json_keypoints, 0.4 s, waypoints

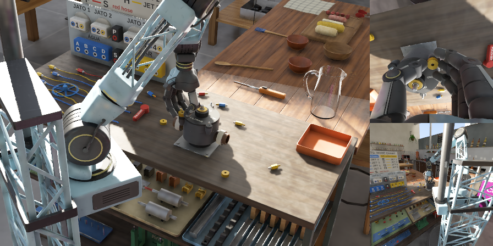R 509 234 973, 0 -1 -100, -30 95 0, 22, tips 0 -21 176, 30 14 176, 0 25 179, -30 14 176. Base. Camera -321 -1158 2010, 43 71 -56, 87 -50 4
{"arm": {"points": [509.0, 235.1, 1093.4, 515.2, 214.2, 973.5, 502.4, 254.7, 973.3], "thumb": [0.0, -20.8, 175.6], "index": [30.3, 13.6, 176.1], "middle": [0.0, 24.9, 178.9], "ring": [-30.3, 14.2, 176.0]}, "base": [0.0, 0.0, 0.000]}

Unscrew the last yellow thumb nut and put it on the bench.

{"arm": {"points": [510.9, 235.9, 1093.4, 523.7, 229.4, 973.5, 499.2, 241.5, 973.4], "thumb": [0.0, -11.8, 172.5], "index": [30.3, 14.2, 176.2], "middle": [0.0, 12.5, 175.0], "ring": [-30.3, 13.4, 176.0]}, "base": [0.0, 0.1, 0.000]}
